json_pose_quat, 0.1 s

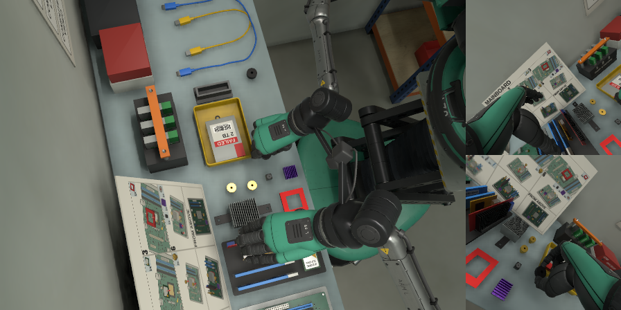R 445 -2 61, -1 0 -100, 99 14 -1, 9, tips 15 31 124, 15 66 125, 7 44 68, -10 40 60, -21 39 54. L 482 185 247, 0 0 -100, -100 0 0, 96, tips 15 12 123, 21 -106 124, 4 -106 125, -12 -107 122, -28 -104 102. Base. Camera 612 240 1026, -9 -25 -96, -99 14 6
{"right": {"position": [0.445, -0.002, 0.061], "rotation": [0.001, -0.656, -0.754, 0.002], "gripper": 0.009, "thumb": [0.015, 0.031, 0.124], "index": [0.015, 0.066, 0.125], "middle": [0.007, 0.044, 0.068], "ring": [-0.010, 0.040, 0.060], "little": [-0.021, 0.039, 0.054]}, "left": {"position": [0.482, 0.185, 0.247], "rotation": [0.000, -0.707, 0.707, 0.000], "gripper": 0.096, "thumb": [0.015, 0.012, 0.123], "index": [0.021, -0.106, 0.124], "middle": [0.004, -0.106, 0.125], "ring": [-0.012, -0.107, 0.122], "little": [-0.028, -0.104, 0.102]}, "base": [0.000, 0.000, 0.000]}

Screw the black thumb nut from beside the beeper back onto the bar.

{"right": {"position": [0.493, -0.005, 0.090], "rotation": [0.002, -0.636, -0.772, 0.003], "gripper": 0.000, "thumb": [0.016, 0.041, 0.121], "index": [0.017, 0.055, 0.123], "middle": [0.007, 0.044, 0.065], "ring": [-0.010, 0.041, 0.058], "little": [-0.021, 0.039, 0.053]}, "left": {"position": [0.483, 0.185, 0.246]}}
